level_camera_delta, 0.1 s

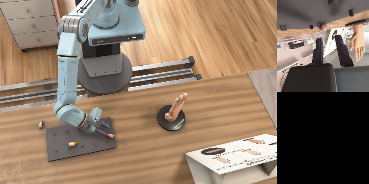R -42 1075 405, 79 58 -21, 26 -1 97, 24. Base. Camera 1129, 9 87 49, 100 -10 0

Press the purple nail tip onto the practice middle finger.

R511512492499500499500
